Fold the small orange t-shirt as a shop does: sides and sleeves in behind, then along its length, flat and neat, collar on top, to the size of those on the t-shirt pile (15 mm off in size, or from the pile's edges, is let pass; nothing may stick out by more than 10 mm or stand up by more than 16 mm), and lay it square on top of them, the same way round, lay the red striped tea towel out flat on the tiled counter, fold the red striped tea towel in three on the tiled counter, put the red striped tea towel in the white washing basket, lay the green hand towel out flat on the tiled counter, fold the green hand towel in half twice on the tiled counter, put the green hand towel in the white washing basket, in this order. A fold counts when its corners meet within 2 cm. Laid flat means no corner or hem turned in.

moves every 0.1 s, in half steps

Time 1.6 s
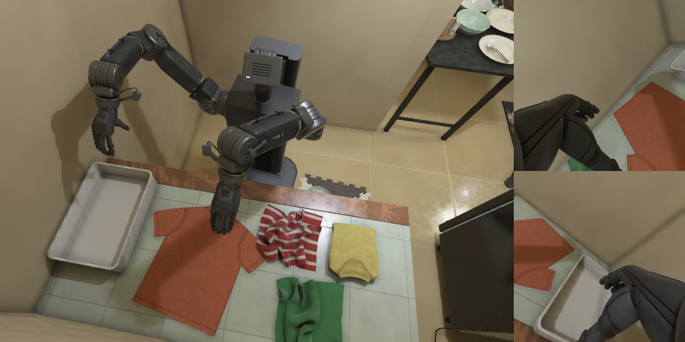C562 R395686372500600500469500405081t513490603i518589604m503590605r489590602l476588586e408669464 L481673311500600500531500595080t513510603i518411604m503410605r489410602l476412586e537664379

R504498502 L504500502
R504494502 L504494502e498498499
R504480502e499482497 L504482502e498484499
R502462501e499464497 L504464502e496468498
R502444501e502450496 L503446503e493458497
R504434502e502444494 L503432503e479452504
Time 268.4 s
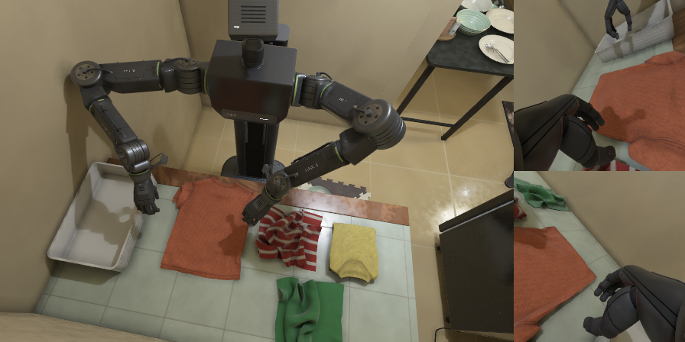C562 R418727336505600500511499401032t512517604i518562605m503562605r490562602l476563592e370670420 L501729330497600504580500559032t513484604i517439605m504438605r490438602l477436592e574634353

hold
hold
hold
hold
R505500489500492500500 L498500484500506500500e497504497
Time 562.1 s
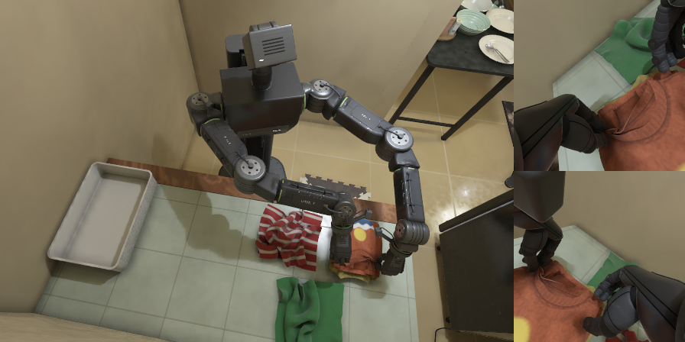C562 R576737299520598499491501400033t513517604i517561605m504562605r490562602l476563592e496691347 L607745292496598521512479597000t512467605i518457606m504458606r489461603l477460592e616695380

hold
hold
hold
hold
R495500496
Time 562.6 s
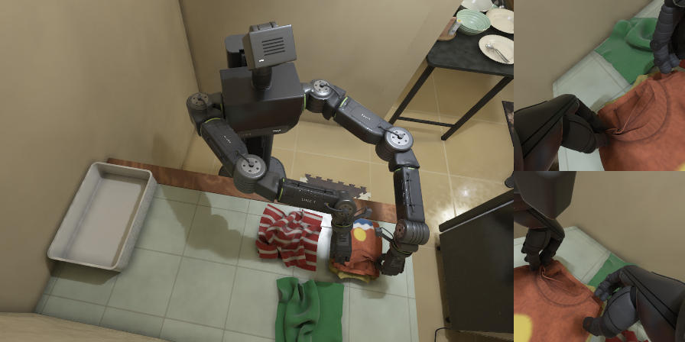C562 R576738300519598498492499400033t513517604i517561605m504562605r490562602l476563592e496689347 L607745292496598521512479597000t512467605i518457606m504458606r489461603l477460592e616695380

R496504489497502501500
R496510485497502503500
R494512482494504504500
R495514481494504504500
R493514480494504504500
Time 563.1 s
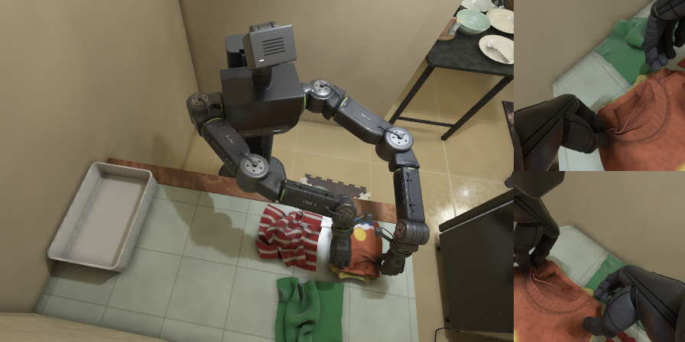C562 R576740296517598495489496401033t513517604i517561605m504562605r490562602l476563592e499691349 L607745292496598521512479597000t512467605i518457606m504458606r489461603l477460592e616695380

R495512481494502504500
R494510484494502504500e519524512 Le493502495
R495506491
hold
R496500500
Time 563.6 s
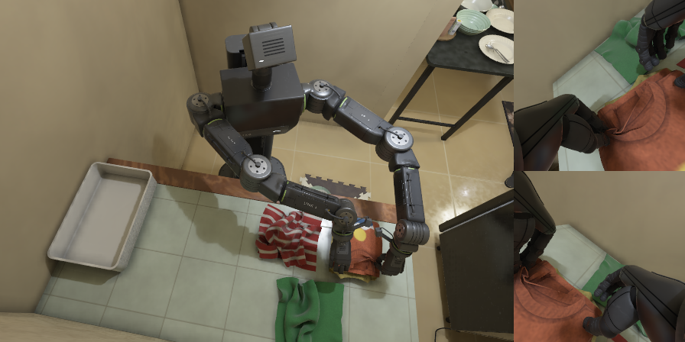C562 R576742293515599492488494401033t513517604i517561605m504562605r490562602l476563592e501695351 L607745292496598521512479597000t512467605i518457606m504458606r489461603l477460592e616695380

hold
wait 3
R497502503
R497506503
R498508504
R497510503
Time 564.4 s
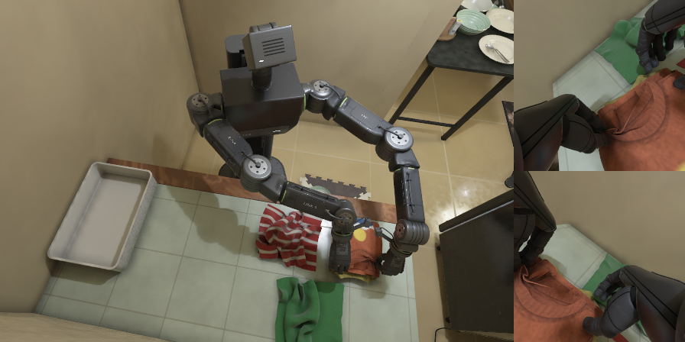C562 R576743293515599492488493401033t513517604i517561605m504562605r490562602l476563592e501695351 L607745292496598521512479597000t512467605i518457606m504458606r489461603l477460592e616695380

R497510503
R497510503
R497508503
R497508503
R497510503
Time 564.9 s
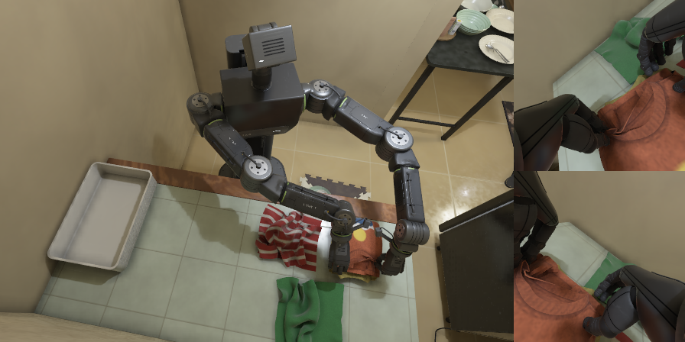C562 R576746293515599492488493401033t513517604i517561605m504562605r490562602l476563592e502697351 L607745292496598521512479597000t512467605i518457606m504458606r489461603l477460592e616695380

R497510503
R497510503
R497510503
R497498503t499500500
hold
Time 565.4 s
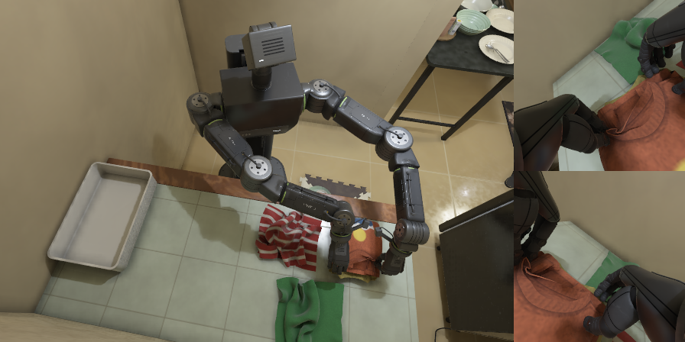C562 R576746293515599492488494401032t513518604i517561605m504562605r490562602l476563592e502697351 L607745292496598521512479597000t512467605i518457606m504458606r489461603l477460592e616695379

hold
hold
hold
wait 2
R497500503503500499500t500503500i500497500m500497500r500497500l500497500
R498502506505500498500t500504500i500495500m500496500r500495500l500495500
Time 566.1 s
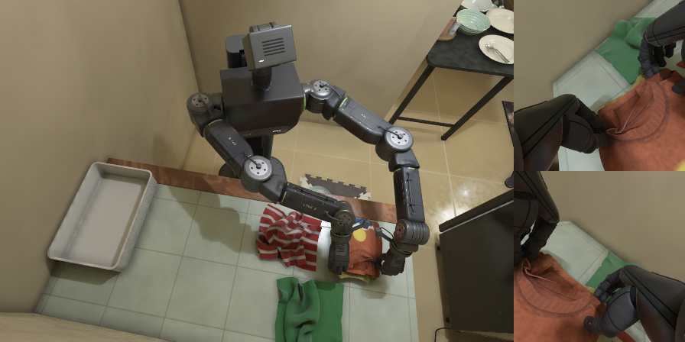C562 R576746293515599493488494401029t513518604i517560605m504561605r490561602l476562592e502697351 L607745292496598521512479597000t512467605i518457606m504458606r489461603l477460592e616695379

R497504507508500497500t500504500i500495500m500496500r500495500
R497504507510500498500t500504500i500495500m500496500r500495500l501495500
R496504509t500504500i500495500m500496500r500495500l501494500
R498502510t500504500i500495500m500496500r500495500l500494500
R498502510t500504500i500495500m500496500r500495500l500495500
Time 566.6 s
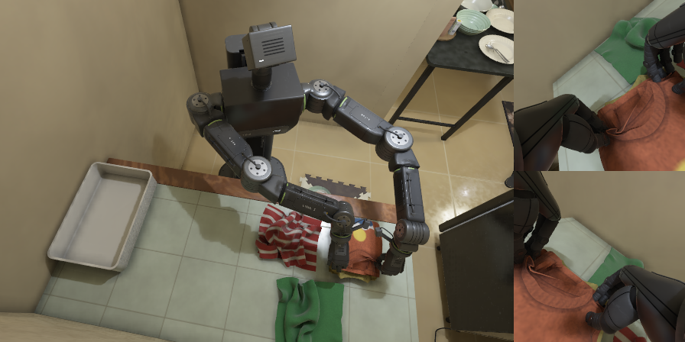C562 R576747294516599497488499401017t513524604i517553605m504555605r490553602l477554592e502698351 L607745292496598521512479597000t512467605i518457606m504458606r489461603l477460592e616695379

R498500510t500503500i500495500m500496500r500495500l500495500
R498500510t500503500i500494500m500496500r500494500l500494500
R498500510t500504500i500494500m500496500r500494500l500494500
R498502510i500493499m500495500r500494500l500494500
R498502510t500504500i500493499m500495500r500494499l500494500
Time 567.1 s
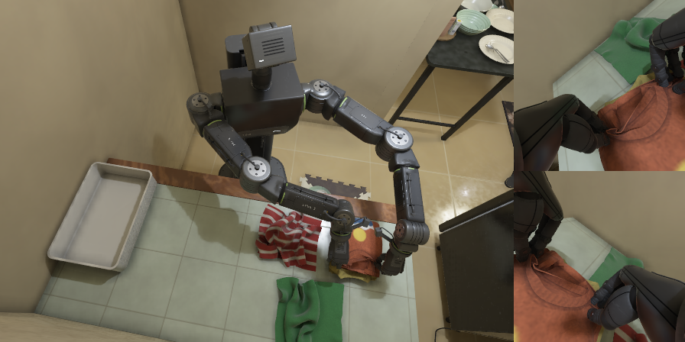C562 R576747296516599497488499401005t513529604i518545606m504548605r489545603l476544592e501697350 L607745292496598521512479597000t512467605i518457606m504458606r489461603l477460592e616695379

Rt500504500i500493498m500495500r500494499l500495500
Rt500505500m500495500r500494500
Rt500505500m500495500r500496500
Rt500502499i500498499m500494499
Rm500493499
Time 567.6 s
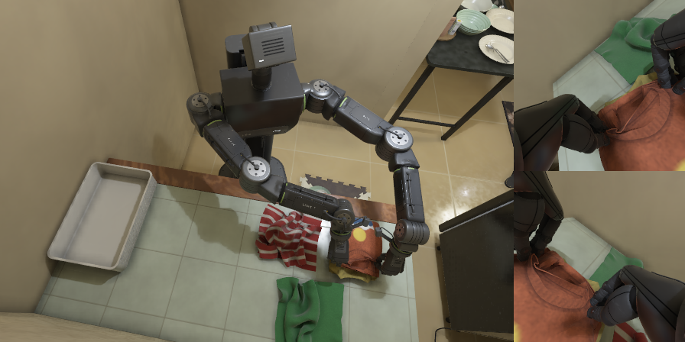C562 R576747296516599497488499401001t513530605i518543606m504544607r489538602l476540592e501697350 L607745292496598521512479597000t512467605i518457606m504458606r489461603l477460592e616695379

Rt500510497i499495498m500497498
Rt501521492i498490496m500495496
Rt503530486i498484493m500492494
Rt504531485i499482492
hold
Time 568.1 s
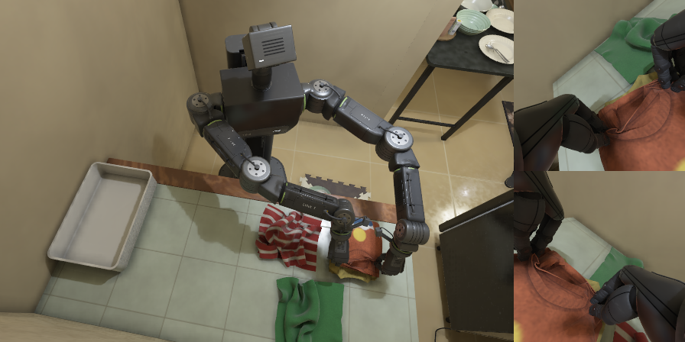C562 R576747296516599497488499401000t513535604i517545606m501543605r489538602l476540592e501697350 L607745292496598521512479597000t512467605i518457606m504458606r489461603l477460592e616695380

hold
Rt504528485i499480491m503492496
R497500503
R497498503503500499500m502491496 L497496501
R497494501 L497494501
R497492501503500497500 L496492498
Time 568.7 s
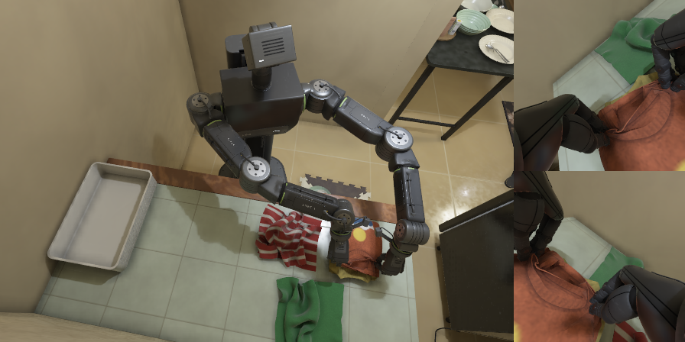C562 R576747296516599498488500401000t513535604i518545606m504543606r489538602l476540592e501697350 L607745292496598521512479597000t512467605i518457606m504458606r489461603l477460592e616695379

R497490501503502497500 L496492498
R497488503503502497500 L496490498
R497486501503502497500 L496490498
R496486500503502497500
R496488500503500497500 L496492500
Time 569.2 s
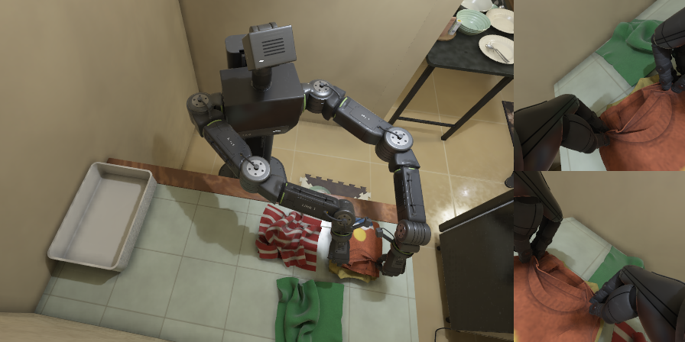C562 R576744296518598501487503401000t513535604i518545606m504542606r489538602l476540592e501696350 L607744291496598521512479597000t512467605i518457606m504458606r489461603l477460592e615694379

R496488500503500497500 L496492500
R496490500503500497500
hold
hold
hold
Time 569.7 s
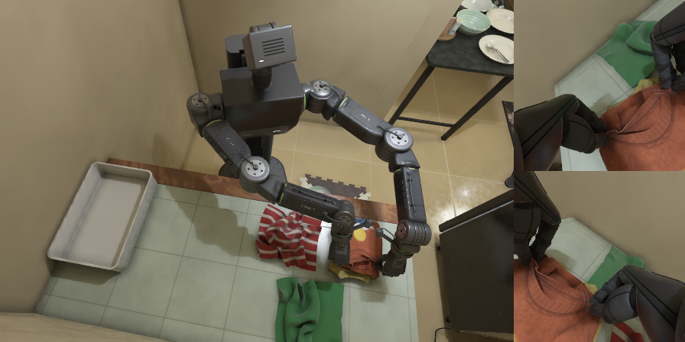C562 R576743296520598503487506401000t513535604i518545606m504542606r489538602l476540592e500696350 L607743291496598521512479597000t512467605i518457606m504458606r489461603l477460592e615694378

R495498502501502498500 L496498500
R494498499503502497500 L494498498
R493498497503502497500 L493498495500502500500
R492498494504502495500 L494498493
R492500494504502495500 L492498492
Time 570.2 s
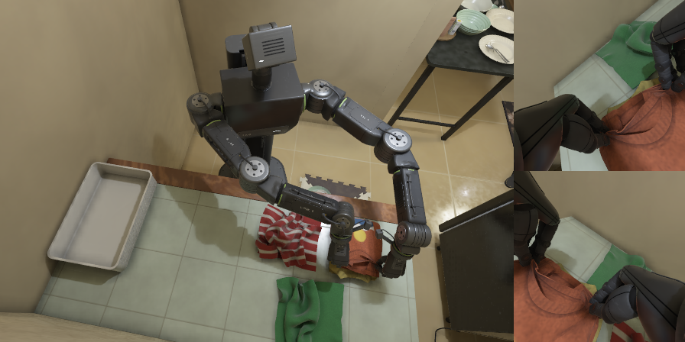C562 R575743295522598505486508401000t513535604i518545606m504542606r489538602l476540592e500696350 L606743289496598521512479597000t512467605i518457606m504458606r489461603l477460592e614694377

R491500492506502496500 L492496492
R491500492506502496500 L491496492500502500500
R491498492507502494500 L493496491
R490498493505504493500 L491498490
R490498493505504493500 L491498490498502499500
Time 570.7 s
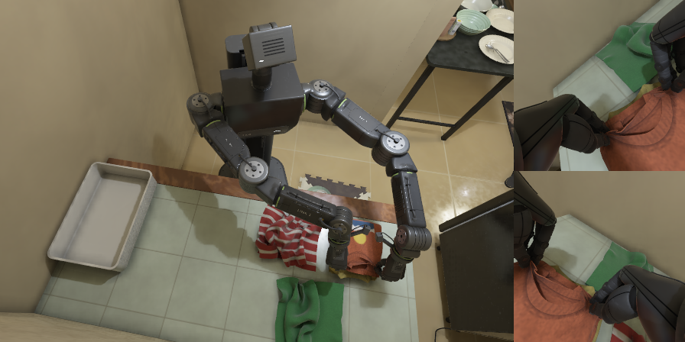C562 R575743293525597509485513402000t513535604i518545606m504542606r489538602l476540592e500696349 L605743287496598522513479597000t512467605i518457606m504458606r489461603l477460592e611694375

R490498493504502495500 L491498492
R492500494506502496500 L494496493
R492500494 L493496495500502500500
R493498497504502495500 L493498495
hold
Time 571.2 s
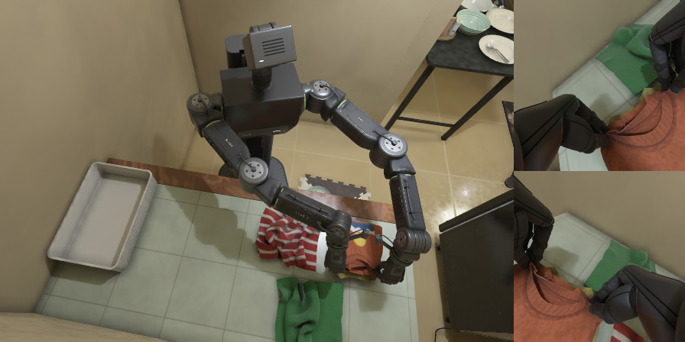C562 R574743291528595512483517403000t513535604i518545606m504542606r489538602l476540592e500697349 L604743285496598522515479597000t512467605i518457606m504458606r489461603l477460592e609694373

L496498500
hold
hold
hold
R491498501 L493498501
R486498498502500501500 L487498499
